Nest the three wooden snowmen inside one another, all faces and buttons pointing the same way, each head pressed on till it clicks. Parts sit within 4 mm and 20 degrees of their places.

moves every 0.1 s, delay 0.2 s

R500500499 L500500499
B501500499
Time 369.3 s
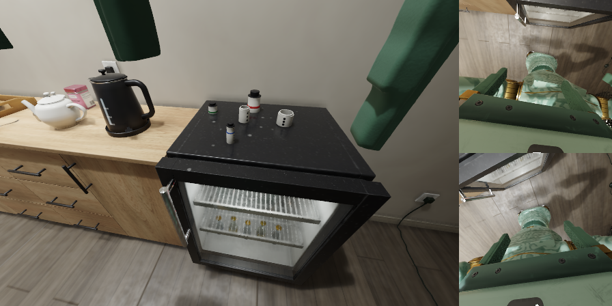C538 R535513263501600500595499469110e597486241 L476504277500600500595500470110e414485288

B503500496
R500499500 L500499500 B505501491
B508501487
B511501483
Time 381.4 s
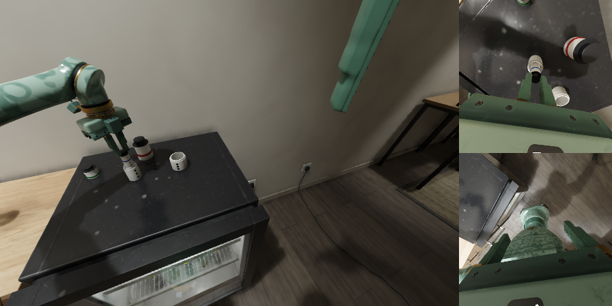C538 R540514278500600500595500469110e597486244 L415584351500600500546500589016e378535289

L500513500
L500508500500500500525
L500504499
hold
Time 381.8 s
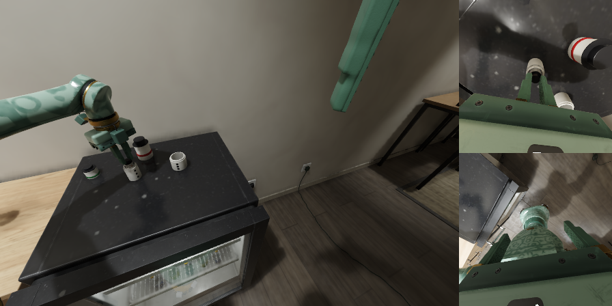C538 R540514278500600500595500469110e597486244 L415591351501600500546500589018e378537289

hold
L500499500
hold
hold
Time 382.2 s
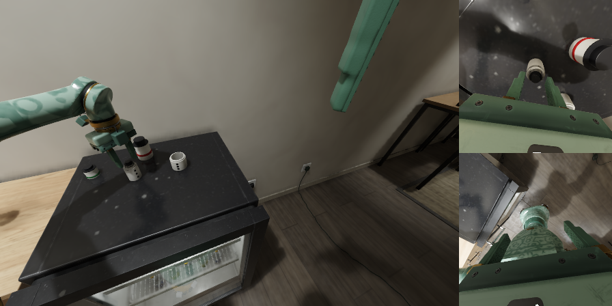C538 R540514278500600500595500469110e597486244 L415591351501600500546500589041e378537288

L498495500500499500500
L494491501500495500529
L485494504500485500500
L476500507500474500500
L470504508500463500500
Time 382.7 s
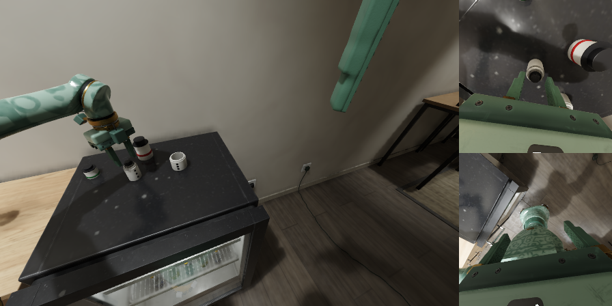C538 R540514278500600500595500469110e597486244 L413589352501600500540500591058e378537288

L468505509500454500500e497500498
L468505509500450501500
L469504509500450501500
L468505509500450500500
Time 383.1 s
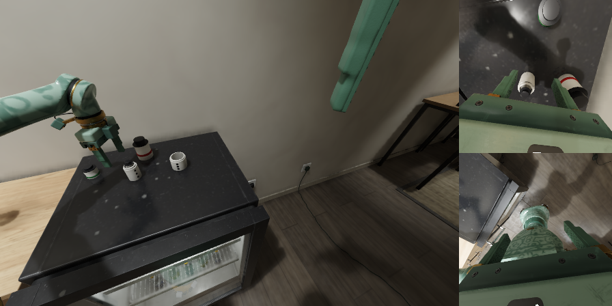C538 R540515278500600500595500469110e597486244 L400591356501600500481500598070e377537287

L468505509500450500500
L469504509500452500500
L471504509500457500500
L478503507500468501500
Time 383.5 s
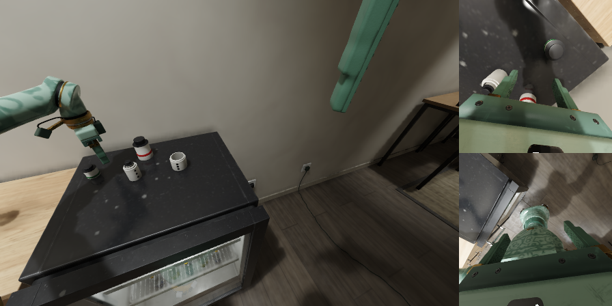C538 R540515278500600500595500469110e597486244 L386593360500600500418500557070e377539288

L486502504500480501500
L493501501500490500500
hold
L500499500
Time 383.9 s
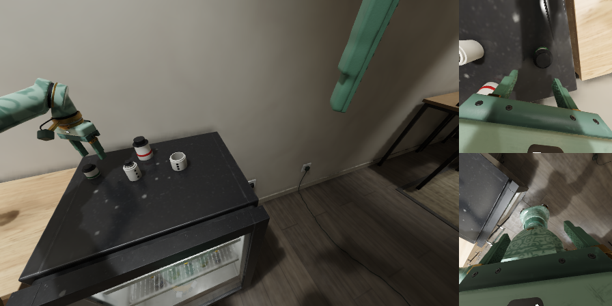C538 R540515278500600500595500469110e597486244 L377595362500600500402500518070e379539290

L500499500501501501500
hold
hold
hold
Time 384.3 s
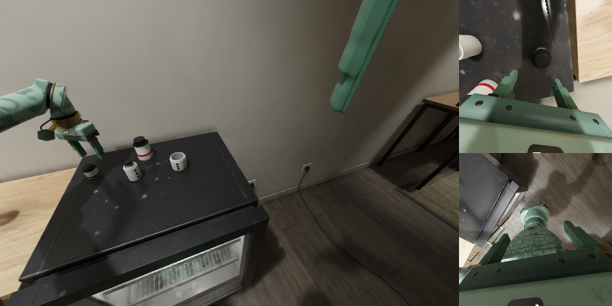C538 R540515278500600500595500469110e597486244 L377595362500600500401500517070e378539289

hold
L499501495500509500500
L497503489500518500500
L494507483500522500500
L493512481500522500500
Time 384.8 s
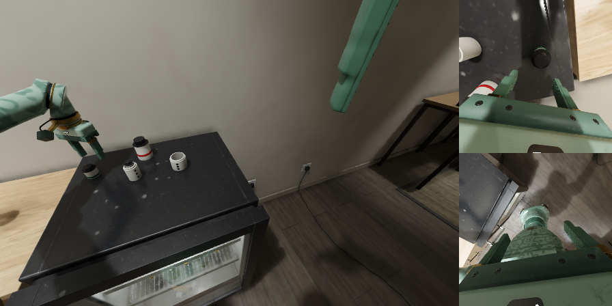C538 R540515278500600500595500469110e597486244 L377595361500600500404500526070e377539287

L495518486500514500500
L498522494
L500518499
L500512500500500500460
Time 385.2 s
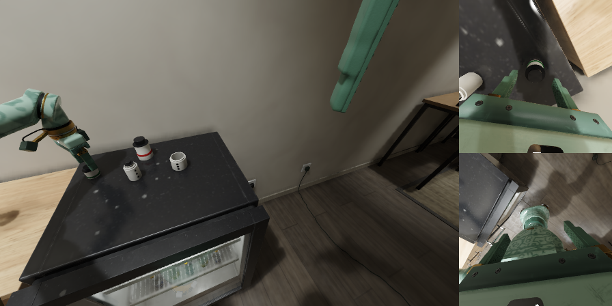C538 R540515278500600500595500469110e597486244 L374602355500600500413499550070e374542282

L500506499500500500460
L500501499500500500460
hold
hold
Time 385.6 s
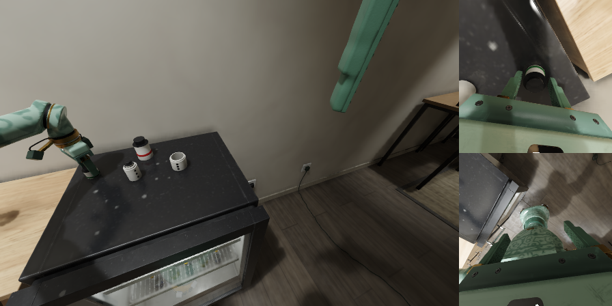C538 R540515278500600500595500469110e597486244 L374606355500600500413500550041e374542282

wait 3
L500499500
hold
hold
L500493499
L502486499
L506477499500502500500
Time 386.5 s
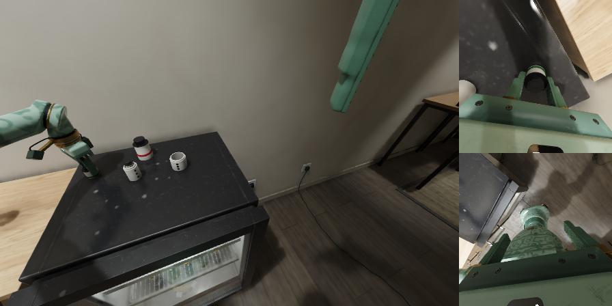C538 R540515278500600500595500469110e597486244 L374605355500600500413500550041e374542282

L513470498500507500500
L525470497500517500500
L536474497500527500500
L542481496499534500500
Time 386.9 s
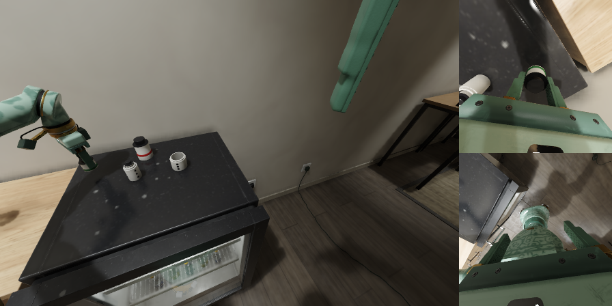C538 R540515278500600500595500469110e597486244 L380594354500600501421499561041e373541281

L546486496499537500500e504493508
L547488496500538500500e505492510
L545489495500538500500e506492510
L539491495500538499500e506494510
